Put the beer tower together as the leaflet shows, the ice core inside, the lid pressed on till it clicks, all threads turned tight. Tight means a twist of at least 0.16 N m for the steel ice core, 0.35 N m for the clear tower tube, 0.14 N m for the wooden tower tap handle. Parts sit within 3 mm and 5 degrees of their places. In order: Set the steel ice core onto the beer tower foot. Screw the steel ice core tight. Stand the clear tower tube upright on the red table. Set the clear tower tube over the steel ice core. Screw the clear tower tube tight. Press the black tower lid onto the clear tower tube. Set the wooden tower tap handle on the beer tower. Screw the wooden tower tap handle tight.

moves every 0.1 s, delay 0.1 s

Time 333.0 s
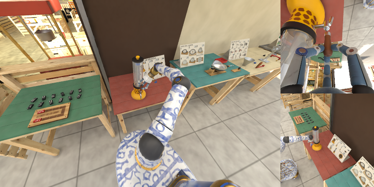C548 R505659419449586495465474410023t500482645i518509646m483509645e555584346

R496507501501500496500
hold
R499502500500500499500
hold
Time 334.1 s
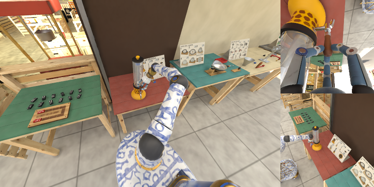C548 R503661420453588496464477410023t500482645i518509646m483509645e553583347

R500502500
R500502500
Ri484495493
R500501500
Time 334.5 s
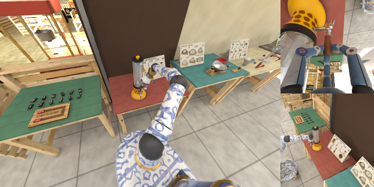C548 R503662420453588496464477410023t500482645i518509646m483509645e553584347

R500501500
R500501500
R500501500
R500502499
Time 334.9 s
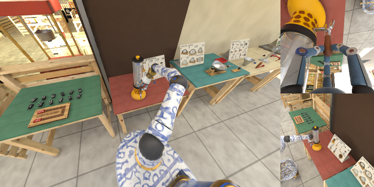C548 R503663420453588496464477410023t500482645i518510646m483509645e553584347

R500502500
R500502500
hold
hold
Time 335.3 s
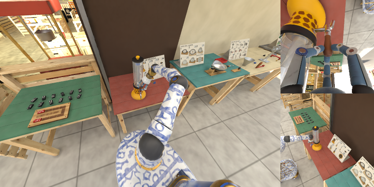C548 R503664420453588496464477410023t500482645i518510646m483509645e553585347

hold
R500501500
R500503500
R500503500
R500502499500504500500
R499502498500523500500
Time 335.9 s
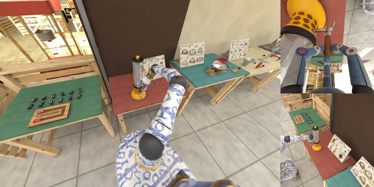C548 R503664420453588497463477410023t500482644i518510646m482509645e553584347

R498502498500544500500
R498502497499556499500
R497503498499559499500
R496504499499559500500
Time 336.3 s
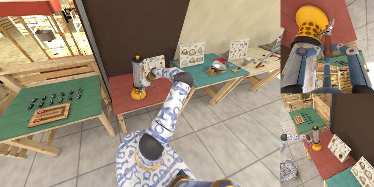C548 R503664420460588524418477447022t500483644i518510646m483509645e549565339

R495504500500558500500
R495503501500556499500
R495502503500554499500e397481496
R495502504500554500500e401497496
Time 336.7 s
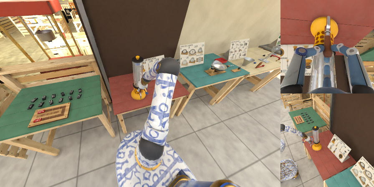C548 R503665420490589545405478522022t500482644i517510645m482509645e515550336

R496502505500555499500i488493494m513494494e407511496
R496502506500556499500e414524498
R496502507500557498500e428535503
R496502507500558498500i487496495m511496495
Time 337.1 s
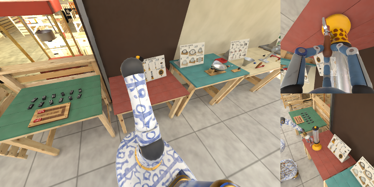C548 R503665420524589539448478583023t500481645i518508644m483508644e482557335

R497503507500557499500
R498503506501540499500
R499503505501517499500
Ri489498496
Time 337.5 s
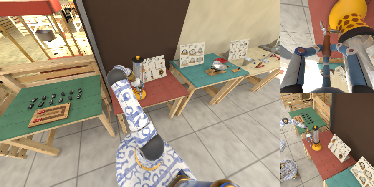C548 R503664420545588515509479597023t500479645i517507644m482506645e473570339

hold
Rt500508497i490498497m511498496
Rt500504499i496499499m505499499
Rt500499500i501500500m499500500
Rt500499500m499501500
Rt500499500i502501500m499501500
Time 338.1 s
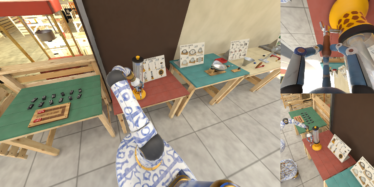C548 R503664421545588515510478597026t500477646i517507644m480506645e473570340

Rt500500499i502502500m499501499
R500501501
hold
R500500500500499500500m500501500
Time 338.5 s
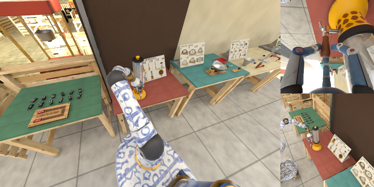C548 R503665421545588516510478597030t500475646i519509644m479507644e473571339

R501500500500482500500t500502499
R503499499500460500500
R505498497500446501500t500503499
R505498497499442501500
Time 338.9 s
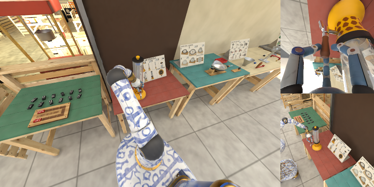C548 R503665421536588530474479594030t500474645i519509644m479508644e480560335

R504499498499445501500
R503499498499448501500t500500501i500499500
R504499499499450501500
R505498500499450502500i500498499
